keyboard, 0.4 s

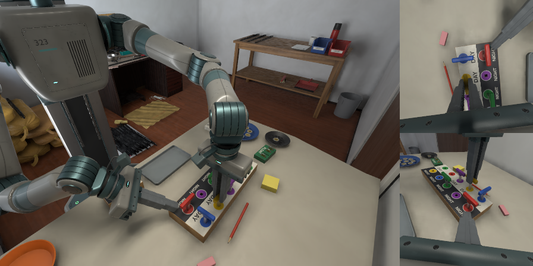R -76 511 333, 77 63 10, 13 0 -99, 0. L 60 479 348, 0 100 -1, -79 0 61, 11. Camera 1343, 0 59 80, 100 -1 0

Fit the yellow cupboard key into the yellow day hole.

L> a1 f6 x11
